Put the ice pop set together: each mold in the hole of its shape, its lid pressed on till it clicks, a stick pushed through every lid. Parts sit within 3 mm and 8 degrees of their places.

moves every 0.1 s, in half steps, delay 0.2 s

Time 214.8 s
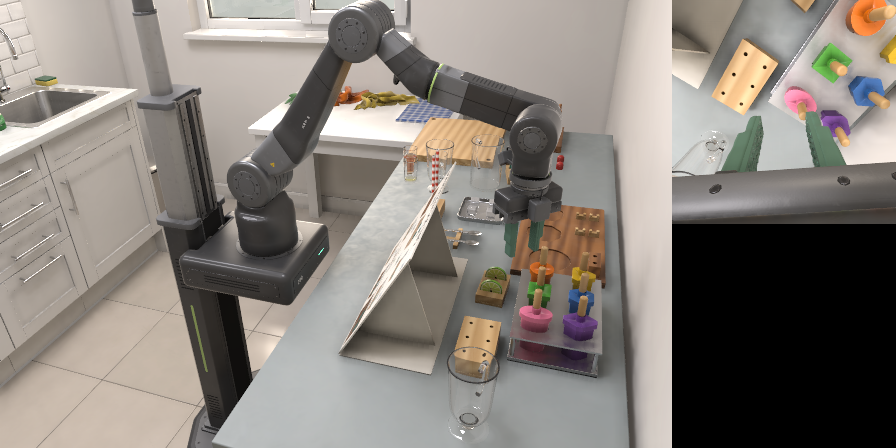C530 R576656484500600500594500533040e507562534

done
